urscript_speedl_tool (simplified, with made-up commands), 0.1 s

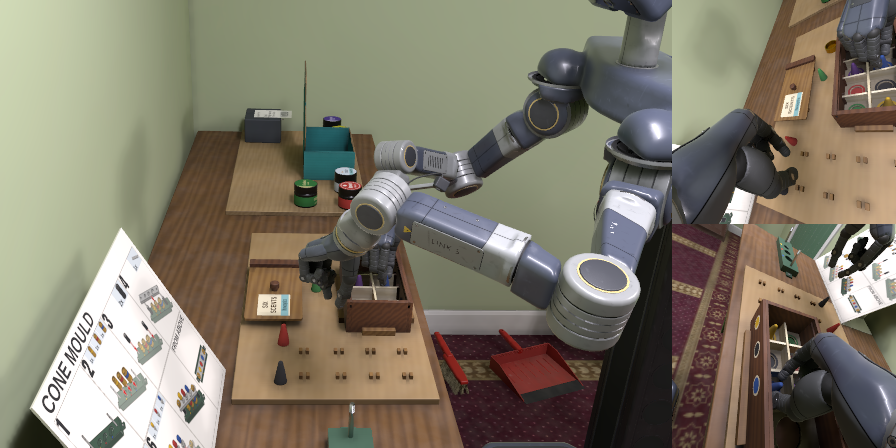R 123 699 1272, 7 100 -6, -38 -3 -92, 7, tips 15 31 125, 15 63 126, 7 43 71, -10 42 63, -22 40 56. L 19 609 1036, 0 100 0, 61 0 -79, 7, tips 15 -31 124, 16 -62 125, 6 -44 74, -10 -40 66, -21 -39 60. Base. Camera 755, 2 42 91, 100 -4 0

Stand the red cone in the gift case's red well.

right: speedl(in_tool([-0.013, -0.012, -0.080, 0.00, 0.00, 0.00]), a=5)
right: rq_move(238)
right: set_thumb([0.000, 0.000, 0.000])
right: set_index([0.000, 0.000, 0.000])
right: set_middle([-0.010, 0.004, 0.004])
right: set_ring([0.000, 0.000, 0.000])
right: set_little([0.000, 0.000, 0.000])
left: speedl(in_tool([-0.015, -0.066, 0.043, 0.05, -0.28, 0.00]), a=5)
left: rq_move(237)
left: set_thumb([0.000, 0.000, 0.000])
left: set_index([0.000, 0.000, 0.000])
left: set_middle([0.000, 0.000, 0.000])
left: set_ring([0.000, 0.000, 0.000])
left: set_little([0.000, 0.000, 0.000])
set_base([0.000, 0.000, 0.00])
